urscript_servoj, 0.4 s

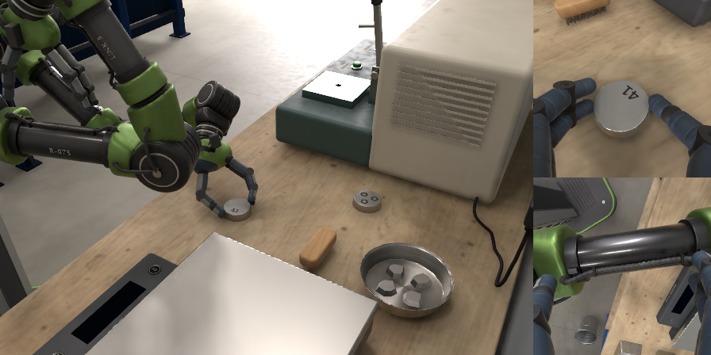R joints 21 78 129 -2 112 1, 250 -284 1181, -3 1 -100, 91 -41 -3, 126, tips 0 -75 146, 12 74 147, -12 74 147. L joints -37 44 83 60 -101 52, 549 -322 922, 29 -79 -54, -96 -25 -15, 51, tips 0 34 146, 12 -33 147, -12 -34 147. Torso joints 382. Camera 444 -1104 1541, 17 80 -58, 97 -23 -2
servoj([0.3726, 1.3571, 2.2540, -0.0310, 1.9496, 0.0234]) # right
rq_move(0) # right
set_thumb([0.000, -0.075, 0.146]) # right
set_index([0.012, 0.074, 0.147]) # right
set_middle([-0.012, 0.074, 0.147]) # right
servoj([-0.6373, 0.7681, 1.4470, 1.0459, -1.7693, 0.9118]) # left
rq_move(152) # left
set_thumb([0.000, 0.034, 0.146]) # left
set_index([0.012, -0.033, 0.147]) # left
set_middle([-0.012, -0.034, 0.147]) # left
set_torso([0.382])

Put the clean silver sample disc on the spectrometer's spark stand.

rq_move(252) # left
set_thumb([0.000, 0.004, 0.135]) # left
set_index([0.012, -0.011, 0.141]) # left
set_middle([-0.012, -0.010, 0.140]) # left
